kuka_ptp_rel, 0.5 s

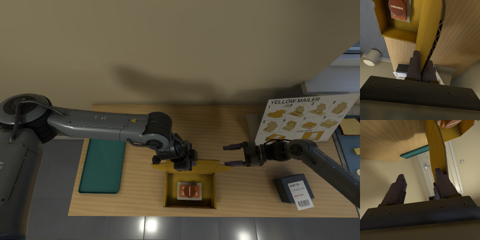R joints 16 59 -52 90 -47 38 18, 339 -204 1019, -3 93 -37, -99 3 15, 60. L joints 75 21 -103 115 -57 -15 86, 304 -46 1088, -9 -37 -92, 100 -3 -8, 6. Torso joints 736. Base. Head 0 69. Camera 216 0 1763, 36 0 -93, 0 -100 0

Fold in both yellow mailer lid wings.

R: PTP_REL {A1 -8.70, A2 1.23, A3 2.16, A4 12.17, A5 7.46, A6 -8.35, A7 4.14}
L: PTP_REL {A1 0.11, A2 0.06, A3 0.02, A4 0.04, A5 -0.06, A6 -0.23, A7 0.12}
L: GRIP(0.4)
